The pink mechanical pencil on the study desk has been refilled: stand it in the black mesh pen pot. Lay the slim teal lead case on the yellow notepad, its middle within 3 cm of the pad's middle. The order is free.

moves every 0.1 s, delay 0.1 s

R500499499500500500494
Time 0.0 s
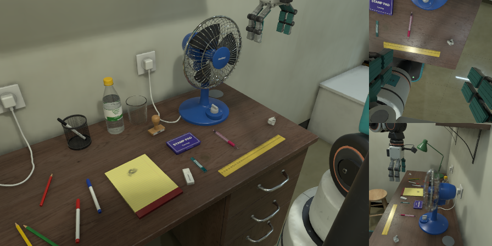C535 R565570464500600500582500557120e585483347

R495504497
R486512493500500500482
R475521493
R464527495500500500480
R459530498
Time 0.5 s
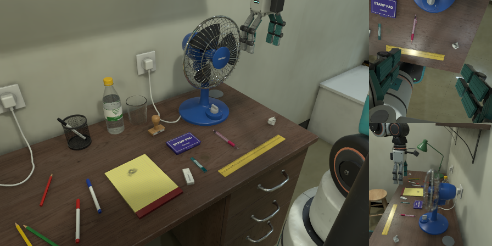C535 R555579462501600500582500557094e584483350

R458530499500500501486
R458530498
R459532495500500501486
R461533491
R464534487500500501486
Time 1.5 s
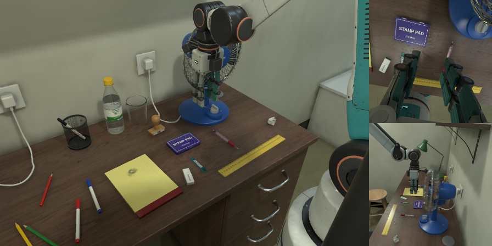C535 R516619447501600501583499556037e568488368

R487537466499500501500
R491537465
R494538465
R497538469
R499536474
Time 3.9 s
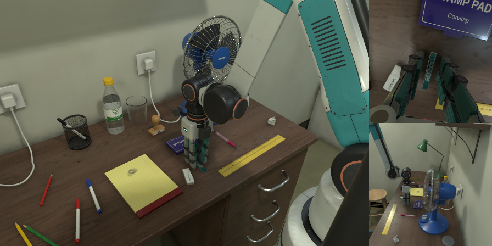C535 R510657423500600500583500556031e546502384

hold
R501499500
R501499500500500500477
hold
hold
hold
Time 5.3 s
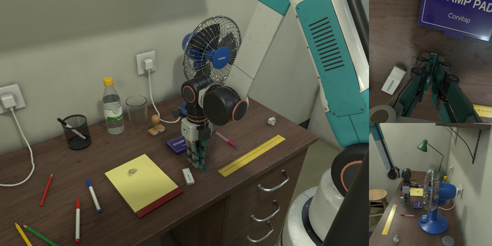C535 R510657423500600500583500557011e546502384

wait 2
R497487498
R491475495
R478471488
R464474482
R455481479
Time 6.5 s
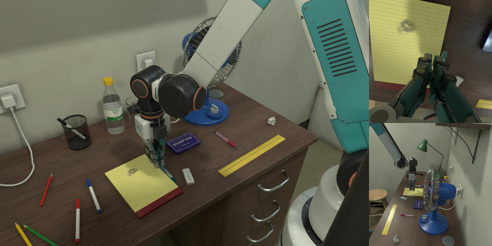C535 R475646407501600500582499557005e538499369

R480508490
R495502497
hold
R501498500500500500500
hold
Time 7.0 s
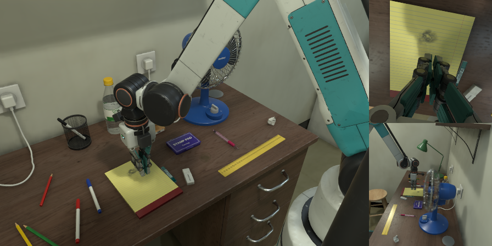C535 R469648404501600500583499556005e534502368

hold
hold
R510499504500500500507
R519499510500500500516
R528500517
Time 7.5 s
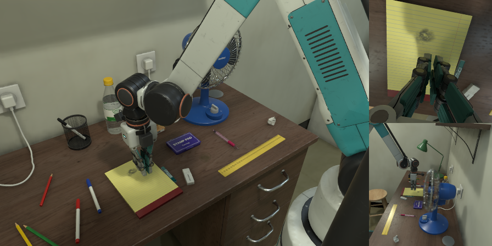C535 R472648406501600500582499557014e534501369

R533502520
R533505519
R528508515500501500500
R519510510
R510510506
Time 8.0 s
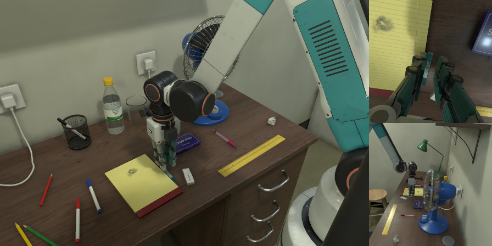C535 R487651415500600500583500556021e540501375

R504506502
hold
hold
hold
R501502500
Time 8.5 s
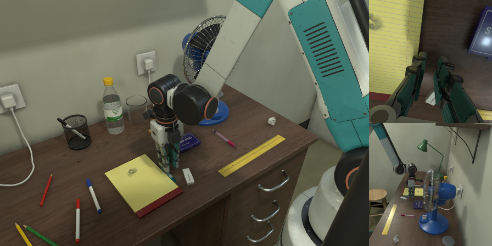C535 R488654416501600500583499556021e538502377

R501505500
R501505500
R502503500
R503501502
R505500504
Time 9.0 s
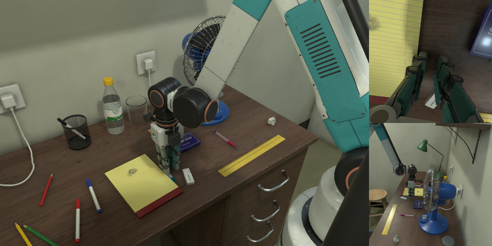C535 R489656416501600500583500556021e537504378

R507500507
R508500508
R508500508
R507500507
R505500505
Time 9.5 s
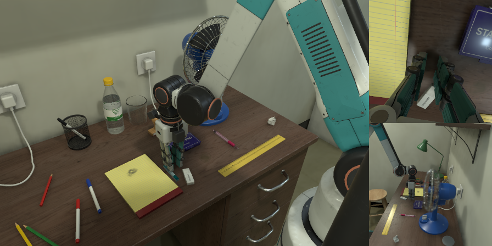C535 R492656420501600500583500556021e539504380

R503500503
R502496500
R501493498501500500505
R498492495
R495494492500500500507
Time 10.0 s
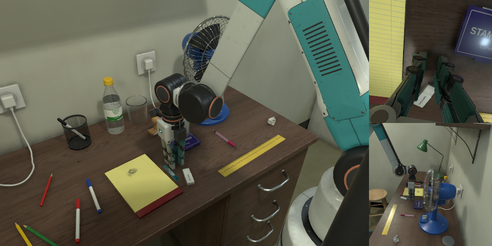C535 R492655420501600500583499556021e540503379

R495497492
R497498495
R500499498
R501499499
hold
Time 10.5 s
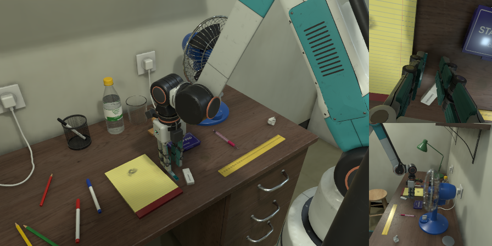C535 R490654418501600500583499556028e539502378

hold
hold
hold
hold
R499499498
R497501496
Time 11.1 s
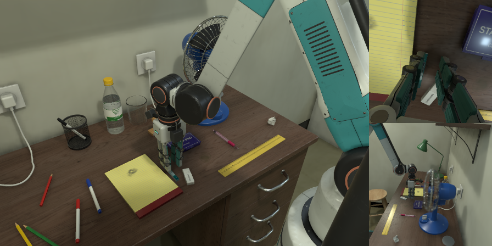C535 R490654417501600500583499556028e539502378

R498502496
R500503498
R501503500
R501503500
R502502501
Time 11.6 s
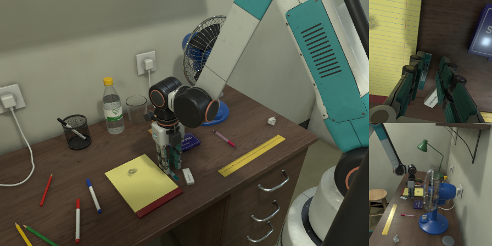C535 R489656416501600500583499556028e537504378

R503502501
hold
R502500500
R501500500500500500480
hold
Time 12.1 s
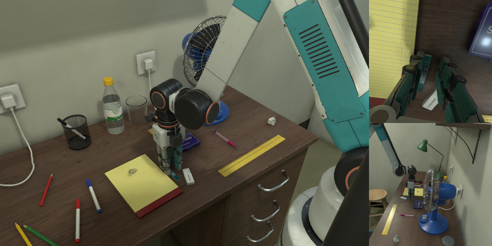C535 R490657417501600500583499556028e537504379

hold
hold
hold
hold
R502499500500500500496
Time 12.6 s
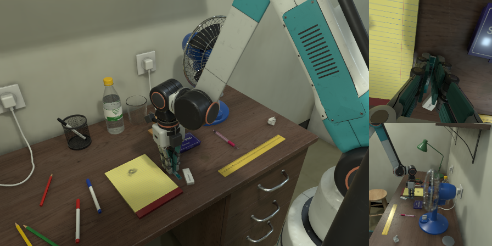C535 R490658417501600500583499556011e537505379

R502499500500500500504
hold
hold
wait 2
R496487497
R489476494
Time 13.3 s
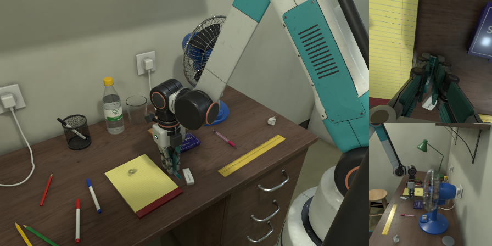C535 R489656416501600500583499556011e538503378

R476475486
R462482480
R457492478
R462501480
R473507486
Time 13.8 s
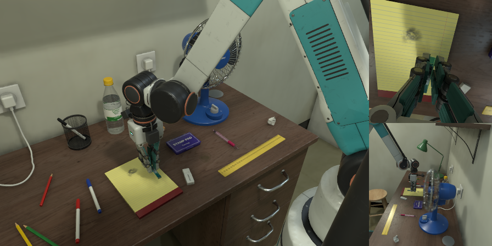C535 R471649407502600501583498556011e534502370

R485510491
R494507496
hold
hold
hold
R501504500
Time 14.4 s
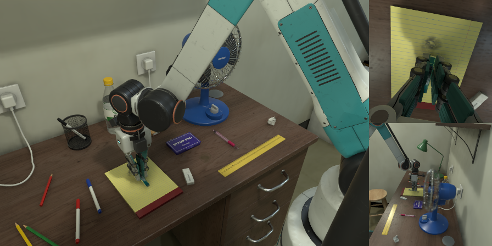C535 R466652404501600500583499556011e530505370

R501508500
R501507500
R501502499500500500518
R501499499
hold
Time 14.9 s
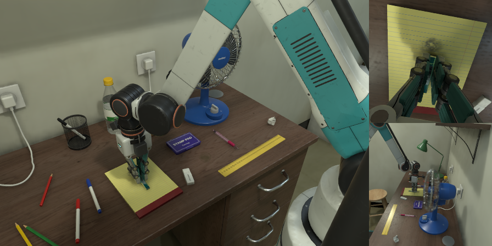C535 R466655404501600500583499556016e528507371

R501499500
hold
hold
R505489504
R511480510
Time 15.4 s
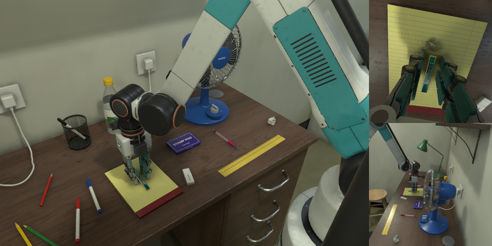C535 R466654405501600500583499556029e529506371

R522478519500500501503
R531481527
R536485532500500500500
R537488533
R537491533
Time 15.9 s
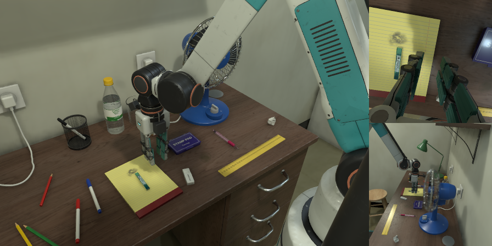C535 R482645420500600500583500556032e542499374

R537493534
R537494534
R538496534501500500503
R538497534
R538498534501500499504
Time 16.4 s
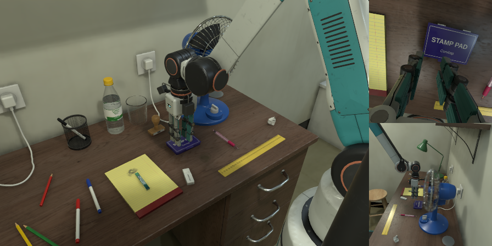C535 R503643439500600500583500556035e552497381

R537500534
R537502534
R537504533
R537506532
R533510529
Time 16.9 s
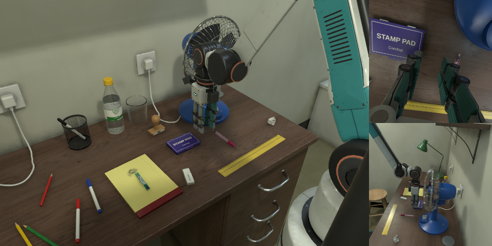C535 R523645457500600500583500556036e559500390

R527514524
R517515516
R509513508
R503507502
hold
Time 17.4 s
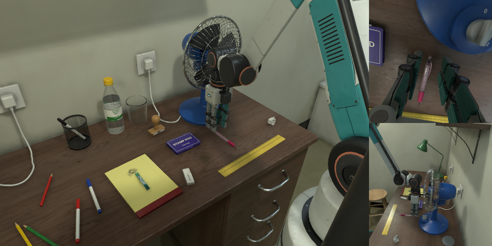C535 R531652465501600500583499556036e561505398

R500499499500500500500
hold
R500500500500500500497
R500504499
R500509498500500500495
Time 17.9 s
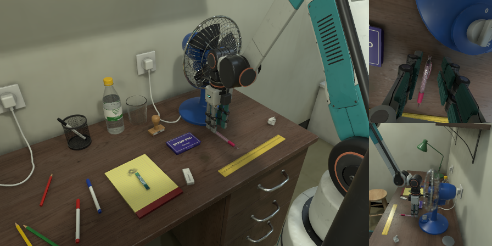C535 R531653465501600500583499556033e560505399

R499510498
R499508499500499500500
R500505499
R501503499
hold
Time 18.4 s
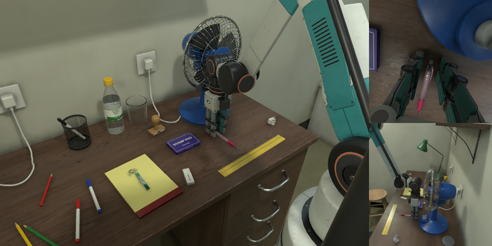C535 R531657465501600500582499557031e559508402

hold
R500500500500500500477
hold
hold
hold
R501499499
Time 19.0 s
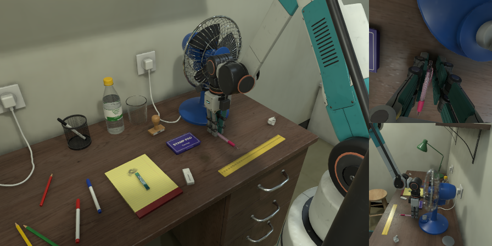C535 R530658465501600500582500557013e559508402

hold
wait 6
R497486496
R492473494501500501500
R482464490505500504500
R472460487510500508500
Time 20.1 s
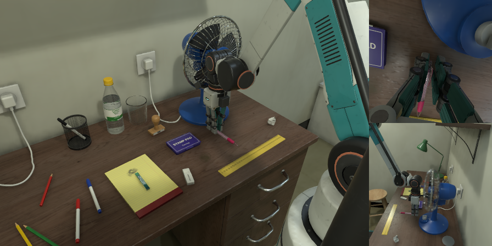C535 R528650463500600501582500557013e560502394

R465460484513500510500
R462463484513500512500
R459466486513500512500
R456467487513500512500
R454469488513500512500
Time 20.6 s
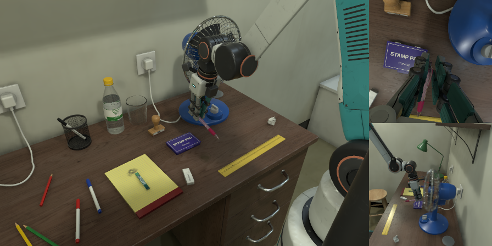C535 R507630455482595524582502557013e564490372

R454470489513500512500
R453471490513500512500
R452472491514500512500
R451474493514500512500
R449475495513500512500
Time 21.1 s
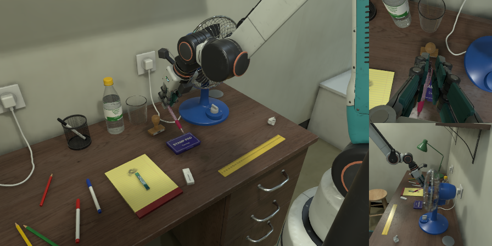C535 R481615450464581546582505557013e564487362

R449476497513499512500
R449477498513499512500
R448479499513500512500
R447480501514500512500
R447482503514499512500
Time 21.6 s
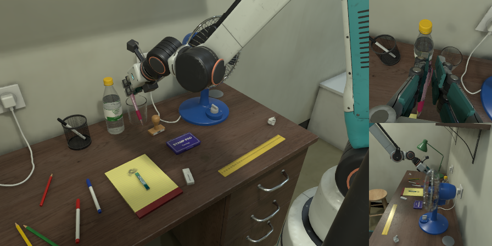C535 R453604449449559563581508558013e553491362

R447484505513499512500
R447486507513500511500
R447488509514500511500
R451493510513500511500
R457498509511499510500
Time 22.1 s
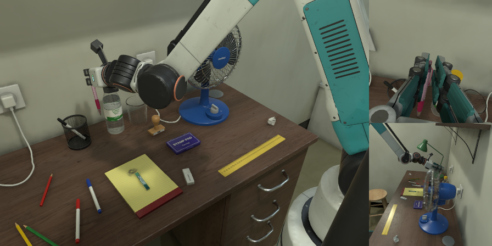C535 R427597452441534573579509560013e538499366

R469504506508499507500
R482508504504500504500
R493505501
hold
R501498499
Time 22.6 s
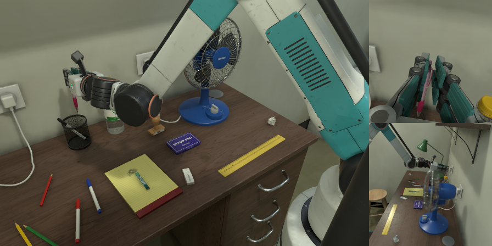C535 R412600455438518576578510562013e524509371

hold
hold
hold
R501498501
R502498501
hold
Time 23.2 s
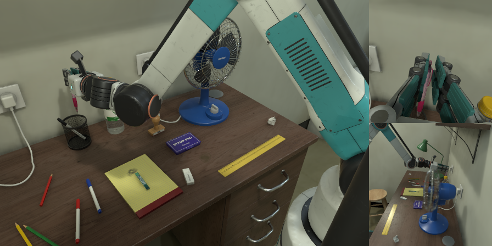C535 R412600456438518576578510562013e524509371

hold
hold
R502510497
R504523495499500501500
R503532494
R503536493
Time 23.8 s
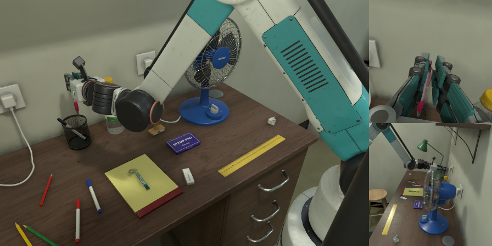C535 R412607454437518576578511562013e520515373

R503537492
R504534492
R503527494499501500500
R502521495
R502514497
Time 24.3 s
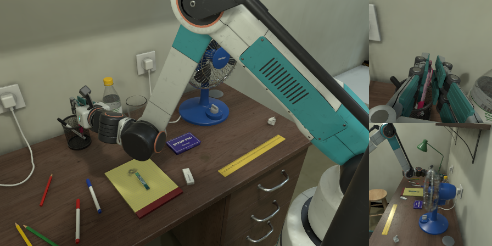C535 R413625451438518576578512561013e510526375

R502508498500500500511
R501503499
hold
hold
hold
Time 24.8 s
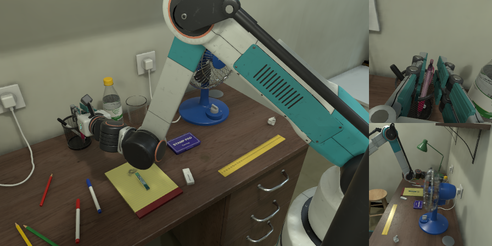C535 R413629450438518576578512561024e509528376

hold
hold
R507492492
R514486484500500500508
R521479476
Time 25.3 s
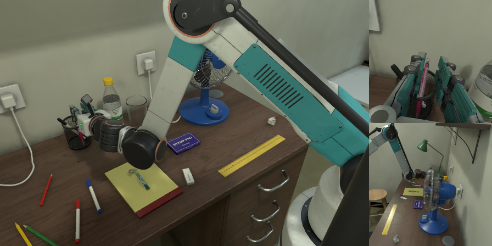C535 R415628448438518576578512561024e510525374

R524475472500500500521
R523475473
R520477476500500500505
R516482483
R511487488
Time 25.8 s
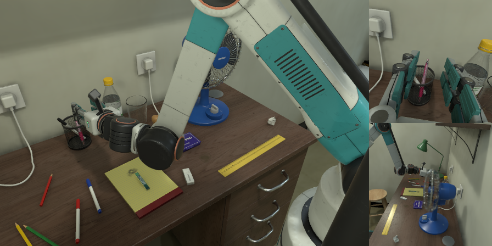C535 R426616434438519576578511561048e519512365

R506493494
hold
hold
R501498500
hold
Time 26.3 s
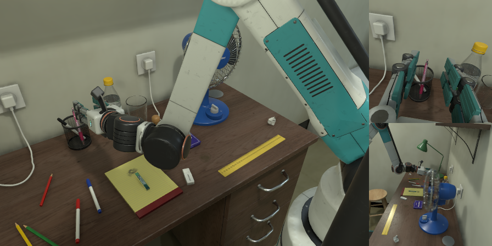C535 R428614432438518576578511561048e520510364

hold
hold
hold
hold
hold
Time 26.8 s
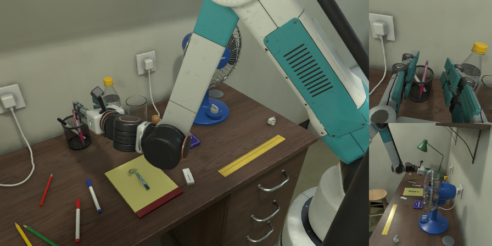C535 R428614432438518576578511561048e520510364

hold
hold
hold
hold
hold
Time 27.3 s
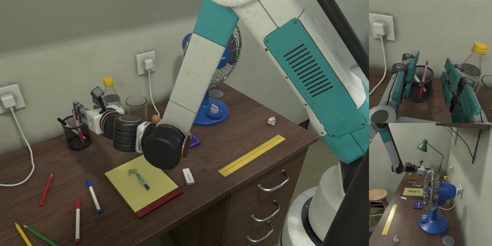C535 R428614432438518576578511561048e520510364

done
